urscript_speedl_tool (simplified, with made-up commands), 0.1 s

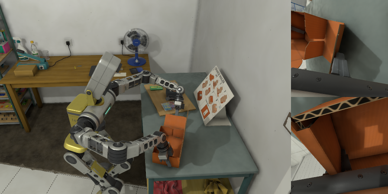R 144 1108 856, 32 94 -11, 27 2 96, 10. L 219 1082 1225, -17 73 -67, 19 69 70, 0. Base. Camera 1131, 0 59 81, 100 0 0

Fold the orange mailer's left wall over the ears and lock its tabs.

right: speedl(in_tool([0.000, 0.000, 0.000, 0.00, 0.00, 0.00]), a=5)
right: rq_move(255)
left: speedl(in_tool([0.009, 0.035, 0.097, 0.00, 0.00, 0.00]), a=5)
left: rq_move(255)
set_base([0.000, 0.000, 0.00])
